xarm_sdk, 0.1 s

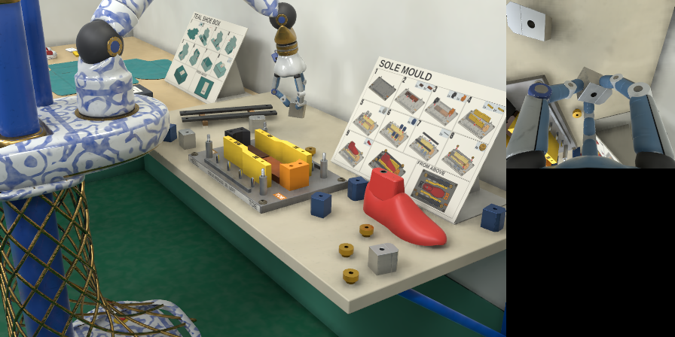R 597 -58 924, 16 -2 -99, 78 -61 14, 30, tips 0 -20 144, 23 10 146, -23 10 146. Base. Camera -428 -1516 1487, 47 79 -40, 85 -52 -1
arm.set_servo_cartesian([596.5, -58.5, 924.4, 172.1, -4.6, 52.6])
arm.set_gripper_position(182)
arm.move_thumb(0.0, -20.0, 143.6)
arm.move_index(22.6, 10.2, 145.9)
arm.move_middle(-22.9, 9.7, 145.6)
base.move(0.0, 0.0, 0.0)

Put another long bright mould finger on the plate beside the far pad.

arm.set_servo_cartesian([590.5, -70.2, 933.1, 174.2, -4.4, 40.4])
arm.set_gripper_position(92)
arm.move_thumb(0.0, -3.9, 135.2)
arm.move_index(-9.5, -2.9, 125.9)
arm.move_middle(8.8, -0.8, 127.6)
base.move(0.0, 0.1, 0.0)
